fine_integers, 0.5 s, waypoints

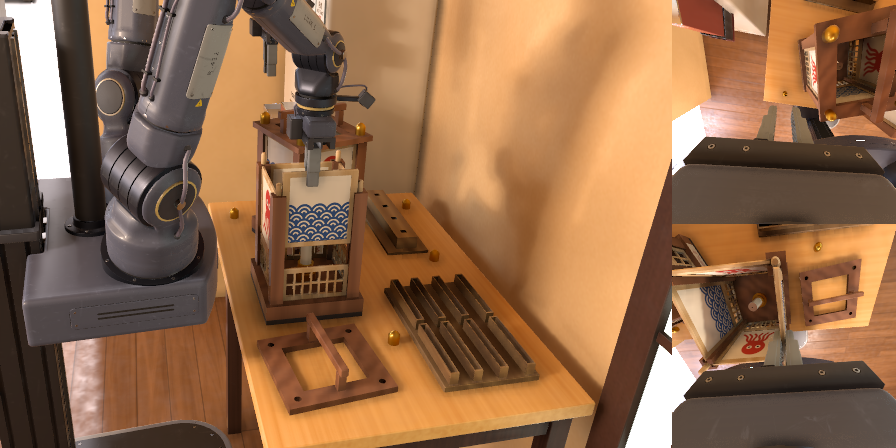R 342 -82 290, 0 0 -100, -7 -100 0, 5. L 382 384 364, 1 0 -100, 0 -100 0, 20. Base. Camera -10 -1144 756, 32 84 -44, 94 -32 6
34165,-8200,28977,-31398,1028,16,470,38160,38372,36379,-31398,-3,-93,2041,0,0,0

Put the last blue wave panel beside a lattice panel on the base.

34115,-8246,24371,-31382,1020,-25,50,38152,38368,36377,-31401,-3,-91,2041,14,0,-4
